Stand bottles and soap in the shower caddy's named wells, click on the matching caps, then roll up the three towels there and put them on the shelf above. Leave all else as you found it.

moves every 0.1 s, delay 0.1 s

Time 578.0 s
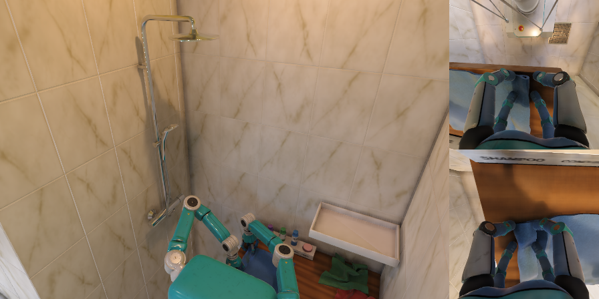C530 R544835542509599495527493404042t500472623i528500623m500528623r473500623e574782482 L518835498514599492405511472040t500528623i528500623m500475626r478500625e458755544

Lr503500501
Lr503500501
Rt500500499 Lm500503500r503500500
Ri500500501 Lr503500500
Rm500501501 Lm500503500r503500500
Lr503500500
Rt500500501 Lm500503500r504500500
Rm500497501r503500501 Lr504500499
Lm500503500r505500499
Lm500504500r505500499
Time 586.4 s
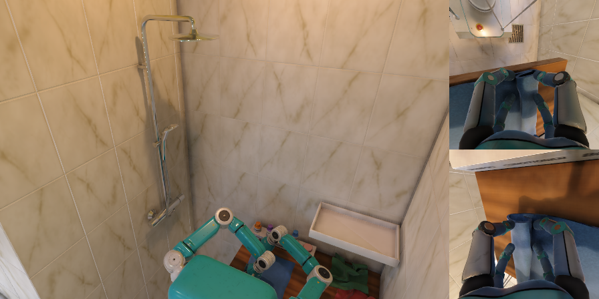C530 R558832533462590522521531407045t500471623i529500623m500530623r470500623e615797461 L533832490462590522410469469045t500529623i529500623m500470623r470500623e502754519

R500498499500500499500 L499498500
R500495499499500497500 L500495499499500498500
R500492499497500495500 L500492499497500495500
R500488499495500492500 L499488500496500491500
R500486499494500489500 L498486500494500489500
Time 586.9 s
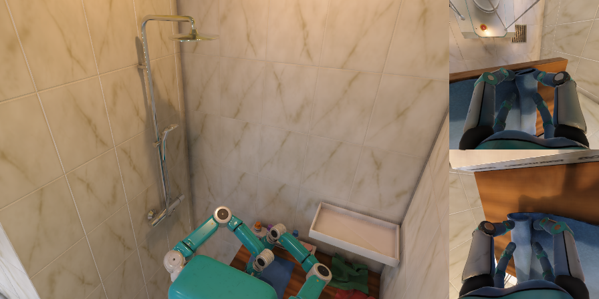C530 R559829533468593518523526406045t500471623i529500623m500529623r470500623e614793464 L533830490468593518408474470045t500529623i529500623m500471623r470500623e498752522

R497488501494500487500 L496488500493500488500
R495492502494500487500 L495492502493500487500
R494495502493500487500 L493494503493500488500
R493496503493500487500 L493496503493500488500
R492497503494500487500 L492497503493500488500
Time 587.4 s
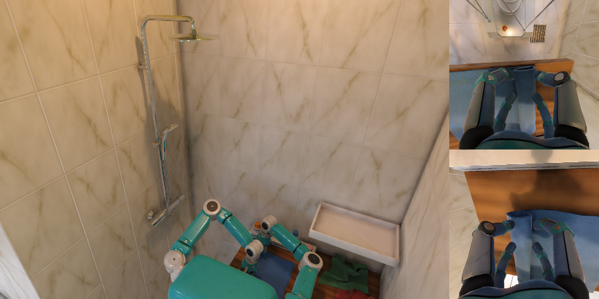C530 R557826534493600504527506404045t500471623i529500623m500529623r471500623e602783473 L531826491493600504404494473045t500529623i529500623m500471623r470500623e484750532

R492498503494500487500 L492497503493500487500
R492498503493500488500 L492496504494500487500
R492497504494500488500 L492497504494500488500
R493497503495500490500 L494498502495500491500e476503510
R495498501497500493500 L496498501496500494500
